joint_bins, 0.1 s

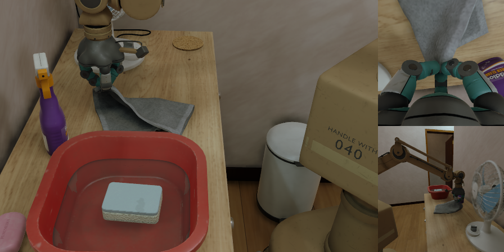R joints 46 64 117 0 90 -50, 532 -525 89, 0 1 -100, 100 7 0, 4, tips 0 -13 114, 10 6 113, -10 6 113. Torso joints 100. Camera 1014 226 624, -57 -56 -60, -71 70 3

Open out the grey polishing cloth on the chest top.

133 130 128 128 128 123 0 128 128 128 128 128 128 128 128 128 128
